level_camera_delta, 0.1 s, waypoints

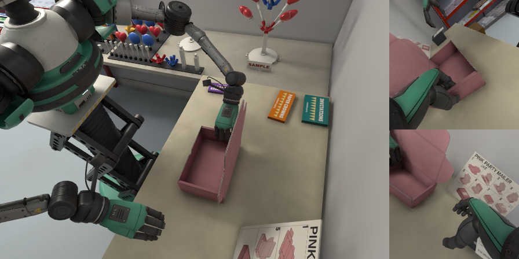R -203 621 187, 5 99 12, 97 -2 -23, 73, tips 15 3 124, 21 91 125, 4 91 125, -13 91 122, -28 93 108. L 25 726 518, -3 100 -5, 37 6 93, 4, tips 15 -36 124, 20 -55 125, 4 -56 124, -13 -56 121, -28 -56 109. Base. Camera 773, -9 79 61, 99 11 0

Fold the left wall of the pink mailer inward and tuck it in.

R500500501500500500499t500501500i500500500m500500500r500500500l499500500 L500500500500501500496t501498499i500501499m500500500r500501500l501500500 B500500500
